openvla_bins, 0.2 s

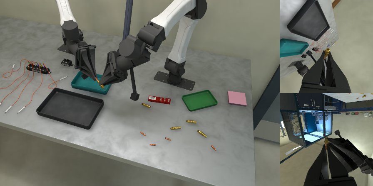R -173 -57 851, 59 63 -50, 78 -31 54, 5. L -137 -35 821, -86 31 41, -49 -23 -84, 11. Camera 763, 0 -69 -73

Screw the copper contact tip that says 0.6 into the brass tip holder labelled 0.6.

129 127 128 180 183 85 6 128 127 128 128 128 129 21
